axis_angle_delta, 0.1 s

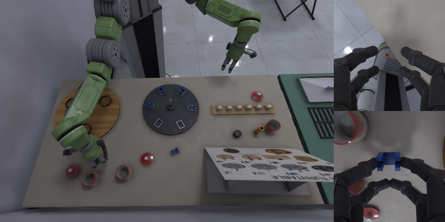R 397 -577 63, 7 -6 -100, -93 35 -9, 28, tips 18 -22 146, 18 22 146, -18 6 141, -18 -6 141. L 430 196 84, 0 0 -100, 29 -96 0, 34, tips 18 25 146, 18 -25 146, -18 -25 147, -18 25 147. Base. Camera 690 -420 774, -35 25 -90, 63 77 -3

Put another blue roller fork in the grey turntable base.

right position: 0.8 5.4 0.6; rotation: 0.06 0.06 -1.00 9.5; gripper: 1.3; thumb: 0.0 1.0 -0.3; index: 0.0 -1.5 -0.5; middle: 0.0 0.2 0.1; ring: 0.0 -0.2 0.1
left position: 0.0 0.0 0.0; gripper: 3.4; thumb: 0.0 0.1 0.0; index: 0.0 0.0 0.0; middle: 0.0 0.1 -0.1; ring: 0.0 -0.1 -0.1
base: 0.0 0.0 0.0
